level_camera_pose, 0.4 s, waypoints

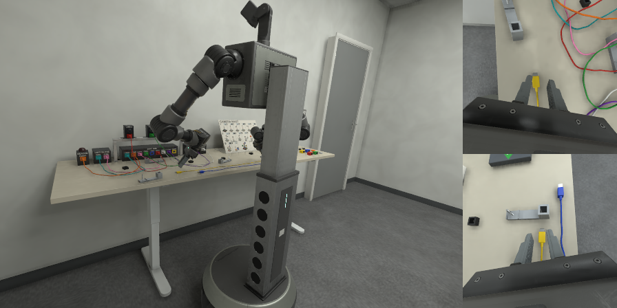R 272 369 1603, 41 79 46, 73 2 -68, 28. L -273 377 1226, -57 81 -13, -30 -6 95, 31. Base. Camera 429, 1 23 97, 100 -6 0
R568592651541579546573502432028 L432594557443581487470494595031 B500500500

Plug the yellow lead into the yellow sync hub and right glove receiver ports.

R568603651544578545572500431028 L432603556440578480469500595031
